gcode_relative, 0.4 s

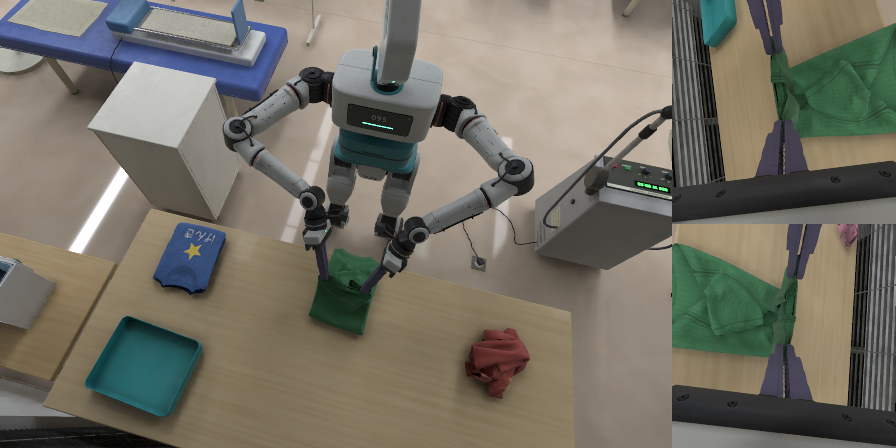R 597 -57 935, 59 29 -75, 80 -7 60, 4. L 609 79 935, 54 -39 -75, -79 6 -61, 4. Base. Camera 997 51 2100, -45 -9 -89, -24 97 2

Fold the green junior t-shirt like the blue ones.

T1 G91 G1 X-53.4 Y5.8 Z-31.1 A0.4 B2.4 C-0.5 S0.0
T2 G91 G1 X-52.6 Y5.2 Z-30.3 A-0.2 B2.9 C-0.3 S2.1
